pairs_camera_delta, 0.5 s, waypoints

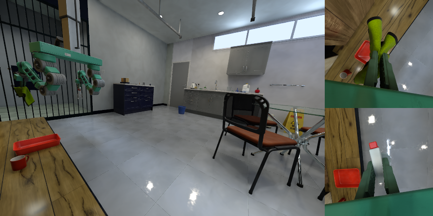R -1282 -304 1669, -42 84 36, 47 -13 87, 17. L -1492 -216 1155, -44 86 27, 27 -16 95, 7. Base. Camera 879, 7 -98 -19

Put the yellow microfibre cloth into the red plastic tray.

R: position x=-2 y=+17 z=-12 rotation rx=+0.1 ry=-1.5 rz=-0.3 grip=-5 | L: position x=+0 y=+31 z=+0 rotation rx=-1.1 ry=+1.3 rz=+0.6 grip=-2 | base forward=+0 left=+0 turn_left=+0.0
